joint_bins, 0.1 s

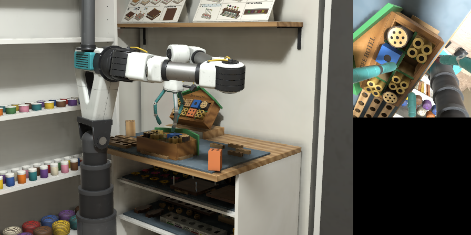R joints 82 64 -73 141 -85 86 67, 279 -128 989, 1 21 -98, -99 -16 -5, 77, tips 0 -37 200, 52 30 199, -32 18 200. Torso joints 356. Base. Camera -900 -1743 1370, 59 79 -18, 80 -60 0

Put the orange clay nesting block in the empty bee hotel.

126 142 130 125 130 130 111 103 128 128 128 125 126 128 128 128 128 128 128 128 128
